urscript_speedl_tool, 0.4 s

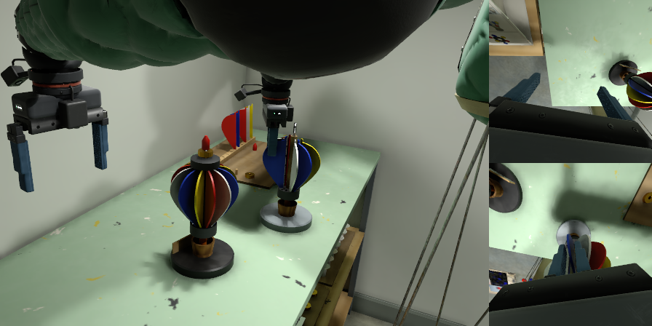R 88 347 1023, 1 100 0, -5 0 100, 17. L -253 256 601, 1 100 0, 61 0 80, 110. Base. Camera 547, 2 35 93, 100 -6 0

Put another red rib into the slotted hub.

speedl(in_tool([0.002, 0.000, -0.012, 0.00, 0.00, 0.00]), a=5) # right
rq_move(227) # right
speedl(in_tool([0.000, 0.000, 0.000, 0.00, 0.00, 0.00]), a=5) # left
rq_move(0) # left
set_base([0.000, 0.000, 0.000])
